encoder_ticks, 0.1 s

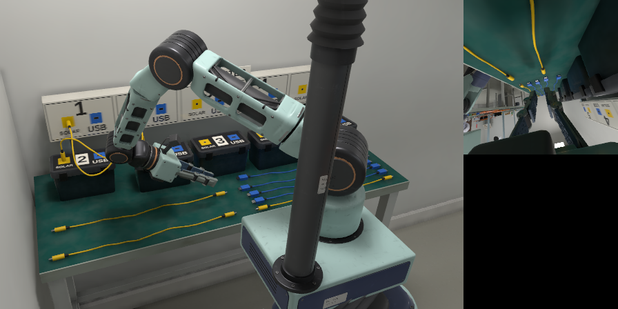R joints -49 60 -12 89 -31 76 -30, 436 115 88, -1 -85 -53, 100 0 -1, 21. Torso joints 341. Camera -530 473 795, 78 -35 -52, -39 -92 4
1488,2734,1913,3063,1690,2912,1703,21,341

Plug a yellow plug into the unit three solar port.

1506,2790,1915,3028,1686,2882,1710,21,341
